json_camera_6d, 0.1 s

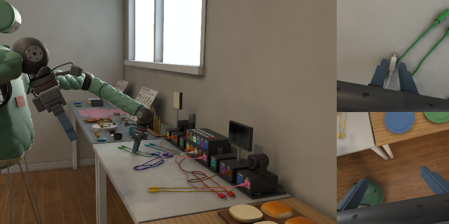R -254 47 857, 38 88 30, 36 16 -92, 110. L -183 211 1840, -26 94 21, 23 -15 96, 26. Base. Camera 549, 2 -99 -17
{"right": {"position": [-0.254, 0.047, 0.857], "rotation": [0.853, -0.456, 0.255, 0.362, 0.163, -0.918], "gripper": 0.110}, "left": {"position": [-0.183, 0.211, 1.840], "rotation": [-0.937, -0.300, 0.179, 0.233, -0.153, 0.960], "gripper": 0.026}, "base": [0.000, 0.000, 0.000]}

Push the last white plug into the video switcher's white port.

{"right": {"position": [-0.253, 0.048, 0.857], "rotation": [0.853, -0.455, 0.255, 0.362, 0.163, -0.918], "gripper": 0.110}, "left": {"position": [-0.182, 0.217, 1.841], "rotation": [-0.937, -0.301, 0.178, 0.231, -0.154, 0.961], "gripper": 0.026}, "base": [0.000, 0.000, 0.000]}
